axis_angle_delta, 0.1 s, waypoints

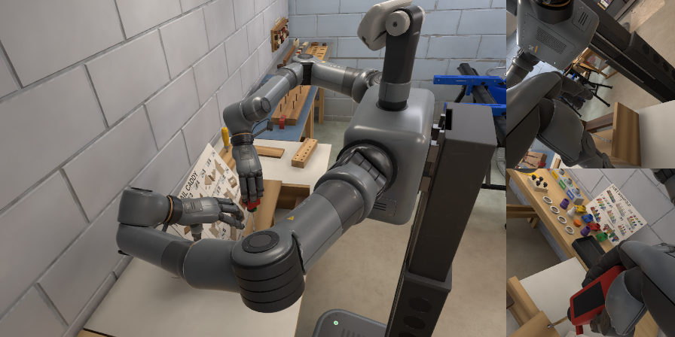R 360 126 300, -3 8 -100, -57 82 8, 31, tips -6 20 119, 25 61 123, 6 72 124, -14 68 122. L 380 297 300, -1 -38 -93, 74 62 -26, 96, tips 16 10 123, 29 -103 124, 6 -103 125, -18 -103 121. Base. Camera -7 775 892, 41 -72 -57, -89 -44 -8

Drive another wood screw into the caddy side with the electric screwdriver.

right position: 0.1 0.0 -0.6; rotation: -0.55 0.76 -0.34 1.0; gripper: 1.7; thumb: 2.2 5.0 -2.0; index: -0.2 -2.3 -1.1; middle: 0.0 -1.9 -0.6; ring: 0.0 -0.9 -0.3
left position: 0.1 0.0 -0.1; rotation: 0.15 0.27 -0.95 0.5; gripper: 9.6; thumb: 0.0 0.0 0.0; index: 0.0 0.0 0.1; middle: 0.0 0.0 0.0; ring: 0.0 0.0 0.0
base: 0.0 0.0 0.0
